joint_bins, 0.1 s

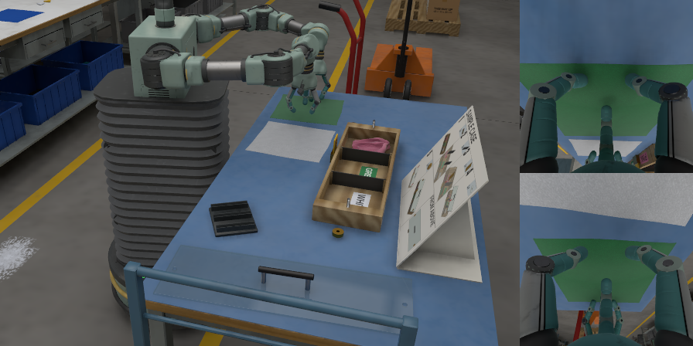R joints 95 10 -93 88 -113 93 88, 501 55 55, 2 17 -99, -78 61 8, 58, tips 0 -37 147, 32 19 147, -32 18 147. L joints 91 46 -95 88 -108 96 31, 540 254 18, -3 -19 -98, 94 33 -9, 58, tips 0 37 146, 32 -19 146, -32 -18 147. Torso joints 265. Base. Camera 454 -1820 831, -5 87 -49, 100 7 1

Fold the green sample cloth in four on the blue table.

125 126 127 125 127 126 128 104 128 128 128 128 128 128 128 128 128 128 128 128 128 128 128 128 104 128 128 128 128 128 128 128 128 128 128 128 128 128
